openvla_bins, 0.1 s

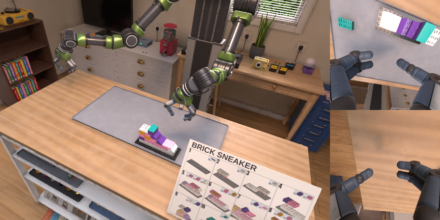R -630 -246 1351, -11 78 62, 96 24 -13, 47, tips 0 -33 130, 12 32 131, -12 31 131. L 65 34 997, -11 78 61, -96 -23 12, 47, tips 0 32 129, 12 -32 131, -12 -32 131. Base. Camera 1662, 8 -79 -61

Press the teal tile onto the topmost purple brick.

128 128 128 128 128 128 96 128 128 128 128 128 128 128 128 128 148 126 132 128 119 119 95 128 128 128 128 128 128 128 128 128 128 128 128
